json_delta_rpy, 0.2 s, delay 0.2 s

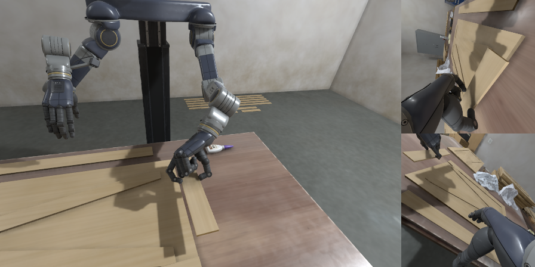R 446 -313 117, 0 0 -100, 100 0 0, 96, tips 15 -12 123, 21 106 124, 4 106 125, -13 107 122, -28 104 102. L 730 7 71, 60 0 -80, 0 100 0, 28, tips 16 -18 107, 16 -76 108, 6 -45 64, -10 -42 57, -21 -41 52. Camera 1094 -105 490, -78 27 -56, 28 96 7

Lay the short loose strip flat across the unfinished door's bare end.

{"left": {"position": {"x": 1.8, "y": -9.1, "z": -12.6}, "grip": 0.13}}
